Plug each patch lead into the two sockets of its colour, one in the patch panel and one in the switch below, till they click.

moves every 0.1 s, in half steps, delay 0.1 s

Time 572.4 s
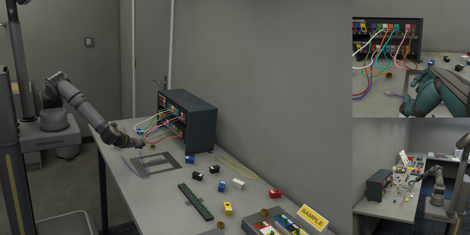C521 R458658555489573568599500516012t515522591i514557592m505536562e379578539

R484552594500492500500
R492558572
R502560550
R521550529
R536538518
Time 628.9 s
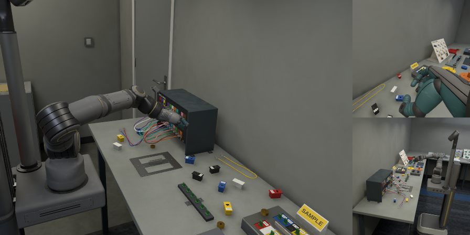C521 R512603495546570555577500436013t515522591i514557592m505537562e429571417

B511499500
B526500500
R507502505 B539500500
B541500500
B532500500
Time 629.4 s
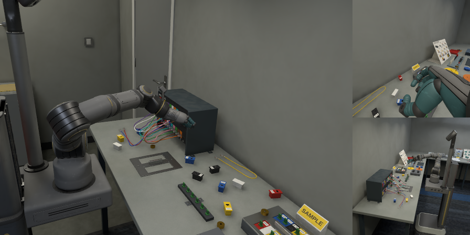C521 R523603500546570555577500436013t515522591i514557592m505537562e442571423

B515499500
hold
hold
hold
hold
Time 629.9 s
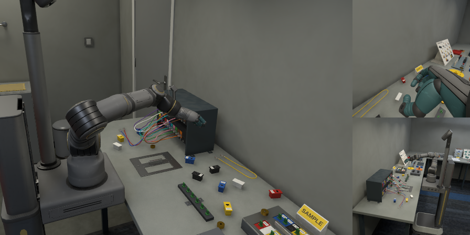C521 R527602502546570555577500436013t515522591i514557592m505537562e445571424

hold
hold
R522520503
R548542508500502500500
R579570515
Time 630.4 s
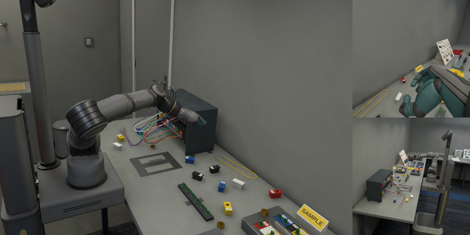C521 R530605503546570555577500436013t515522591i514557592m505537562e447570426

R600588520500504500500e582504547
R613602522500504500500e599522551
R622610523500504500500e607542552
R624614524500504500500e609562553
R627616524500504500500e605576555
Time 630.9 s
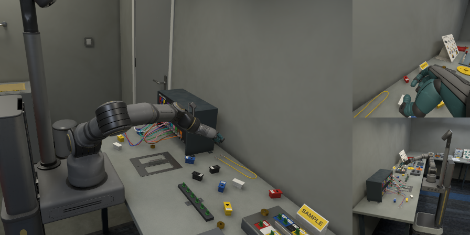C521 R552624507547570554575500434013t515522591i514557592m505537562e465575435

R626616526501506498500e600588559
R624618524e591596565
R624618524498506499500e582600575
R622618523e570604582
R618610523498504499500
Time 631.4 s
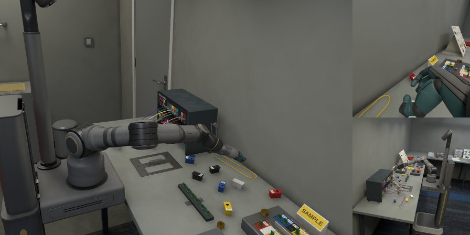C521 R578647512549570553573500432013t515522591i514557592m505537562e484594449

R607600520
R582580515501504498500
R558558511
R533532505
hold
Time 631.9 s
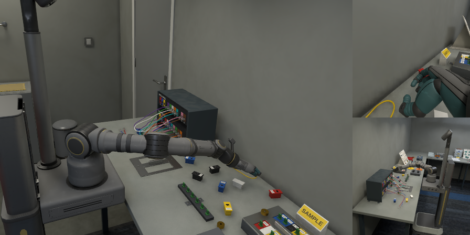C521 R594663515550570552572500431013t515522591i514557592m505537562e490608464

hold
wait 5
R498498499
hold
hold
hold
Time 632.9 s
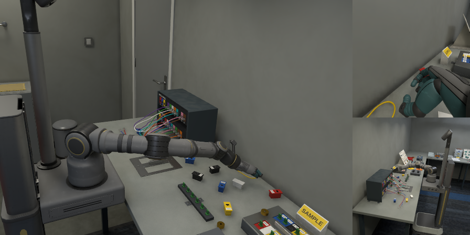C521 R594663515550569552572500430013t515522591i514557592m505537562e490609464

R508512517500502500500
R513528533501504498500
R519544547501506498500
R523550547501506498500
R518548537
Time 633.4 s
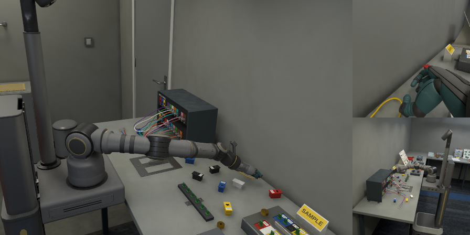C521 R597668520551569551570500429013t515522591i514557592m505537562e490613470

R515544525
R509532511
R507522505
R503512502
hold
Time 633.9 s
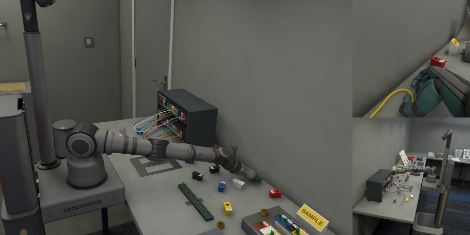C521 R599675524552569551569500428013t515522591i514557591m505537562e488622484

hold
Rt499501499i500498499
Rt500504498i501495498m500500498
Rt500509496i501491496m500500497
Rt501514494i502487494
Rt501514495i502488495m500500497
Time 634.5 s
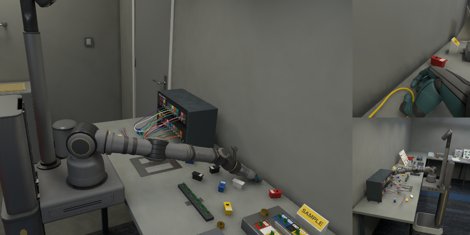C521 R599676525552569551569500428007t515525589i515553590m505537561e488623485

Ri502491497m500500497
Rt499492505i499505506m500500503
Rt499495504i499501505
Rt499499503i498500504
Ri499498503
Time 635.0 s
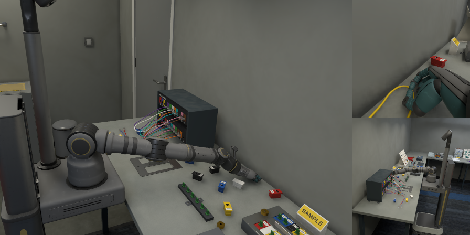C521 R599675525552568551569500428000t515530590i516545590m505536561e488622485

Rt500504501i500497502m500500501
R500502500t500504501i500497501
Rt500504500i501496499
Rt500505499
Rt500506499
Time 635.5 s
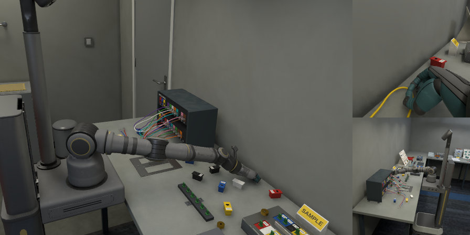C521 R600675524553568550569500428000t515533591i516542591m505536562e488622485

Ri500497499
hold
Rt500506498
Rt501507495i501494496m500500499
Rt502513491i502489491m500500497
Rt503517487i503485487
R499492502t503517488m500500497
R496472502i503485488m500500497
R493456503
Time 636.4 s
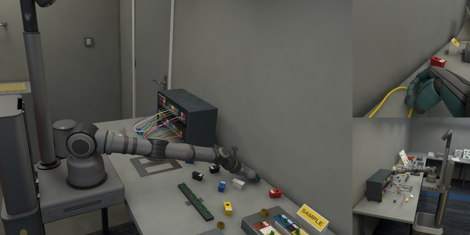C521 R599675524552569550569500428000t514536591i516542592m505536559e489621484

R490450500m500500497
R493460500
R496476499m500500497
Rt503513492i503488492
Rm500501498
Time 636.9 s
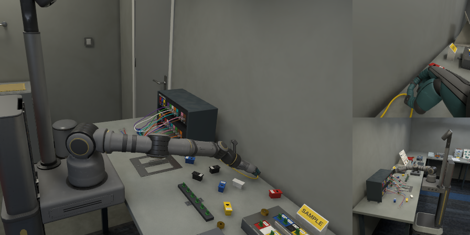C521 R598667525552569551569500428000t514536591i516542592m505537555e490615479

Rt502511493i502490493m500501498
Rt502507495i502494495m500500498
Rt501503498i501498498m500500498
Rt501500499i501500499m500501500
Rt501500498m500500501
Rt501498499i500503500m500500503
Rt500491500i499510500m500498506
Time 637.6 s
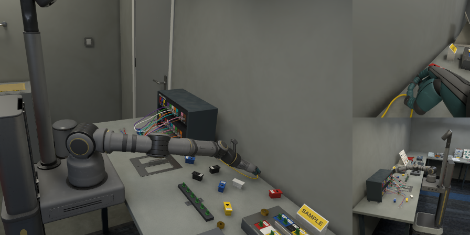C521 R598667525552569551569500428000t514534590i517544591m505538553e490615479

Rt500486501i498514501m500499507
Ri498512500m500500507
hold
hold
R504510498500498500500t500499500m500500501
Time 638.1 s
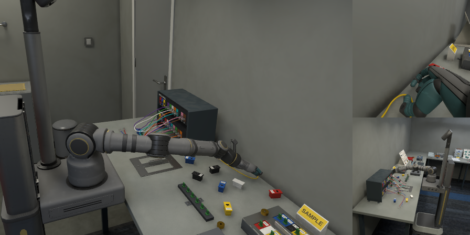C521 R598667525552569551569500428014t514521591i515558591m505537562e490615479

R508524496500494500500t500501499i500499500
R511536495500492500500
R511540495501492498500t500501500
R508536496501494498500
R504530498500496500500
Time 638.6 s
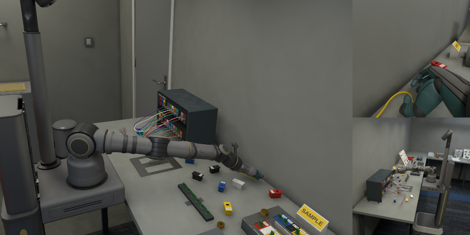C521 R600672524550568553572500431013t514521590i515557591m505537562e489620482

R498518496495500504500
R488508497492504509500
R478502492485506514500
R471500490479508520500
R467500487477508523500t499500500
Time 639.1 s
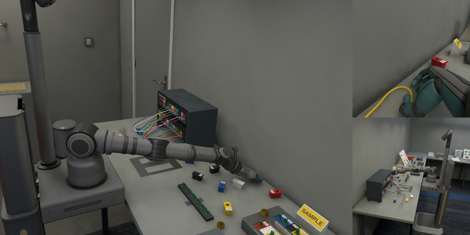C521 R599675523548572550572500430013t515522591i515557591m505537562e489621483

R466500489477508523500
R466500489479508524500t499500500
R466500489480508522500
R471500490482508519500
R477500491485506514500i499500501
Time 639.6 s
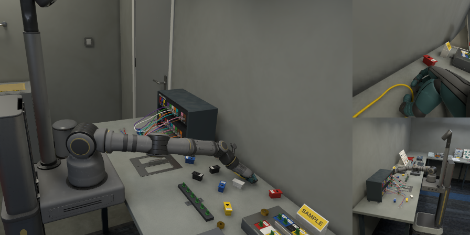C521 R591676520537586534567500426012t515523590i515557591m505537562e489616483

R486500495490504510500
Rt498499501
hold
hold
Rt499499500
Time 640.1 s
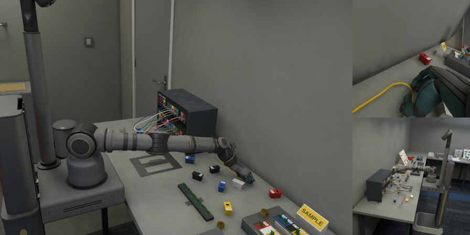C521 R588676519533590528565500424012t514522591i514557592m505537562e489616484

R500502500
R504502498502502497500
R512500496506506492500
R518500495508508491500
hold
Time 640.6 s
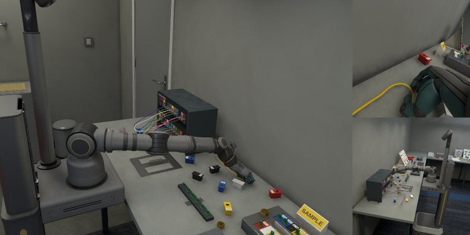C521 R590676519536589529564500423013t514522590i514557592m505537562e489616485

R510502500
hold
Rt500500501
Rt501500501
hold
Rt501505500i501495500
hold
